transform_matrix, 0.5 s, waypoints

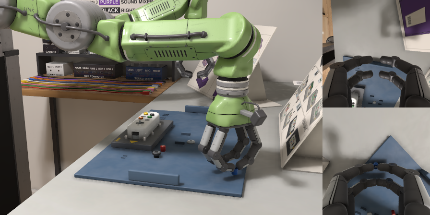R 623 -175 22, 0 0 -100, -72 -69 0, 6, tips 19 -11 131, 18 10 131, -18 6 129, -18 -6 129. L 455 312 109, 0 0 -100, 98 18 0, 14, tips 19 15 131, 18 -15 131, -18 -14 131, -18 14 130. Base. Camera 692 -898 331, -27 93 -25, 96 28 -1
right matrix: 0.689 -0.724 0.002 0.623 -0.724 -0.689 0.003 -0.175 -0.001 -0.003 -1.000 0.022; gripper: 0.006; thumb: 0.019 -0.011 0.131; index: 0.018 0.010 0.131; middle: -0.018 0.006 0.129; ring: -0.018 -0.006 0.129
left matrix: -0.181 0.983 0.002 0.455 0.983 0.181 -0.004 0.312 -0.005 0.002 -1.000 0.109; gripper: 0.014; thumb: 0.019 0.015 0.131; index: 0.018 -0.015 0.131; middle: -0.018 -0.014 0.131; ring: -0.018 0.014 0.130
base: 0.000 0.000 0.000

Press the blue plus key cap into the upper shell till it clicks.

right matrix: 0.749 -0.662 -0.001 0.547 -0.662 -0.749 0.000 -0.115 0.000 0.000 -1.000 0.056; gripper: 0.000; thumb: 0.019 -0.003 0.126; index: 0.018 -0.002 0.124; middle: -0.018 -0.003 0.124; ring: -0.018 0.003 0.124
left matrix: -0.181 0.983 0.003 0.455 0.983 0.181 -0.005 0.313 -0.005 0.002 -1.000 0.108; gripper: 0.013; middle: -0.018 -0.015 0.131
